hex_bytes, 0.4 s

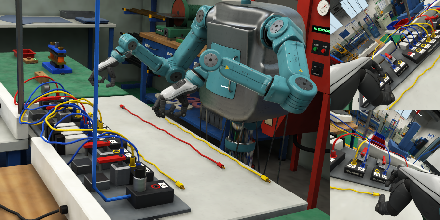R -235 508 2033, 2 98 -18, -100 0 -9, 15, tips 17 25 107, 17 69 108, 7 43 74. L 41 453 1472, -5 99 12, 94 0 35, 16, tips 17 -25 106, 17 -68 107, 6 -44 74. Base. Camera 633, 2 28 96, 100 -6 0

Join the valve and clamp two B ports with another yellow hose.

70A92A96D85B6EB5B0D688008008008008008008008008004E6824A72810743746D42800800800800800800800800800800800800
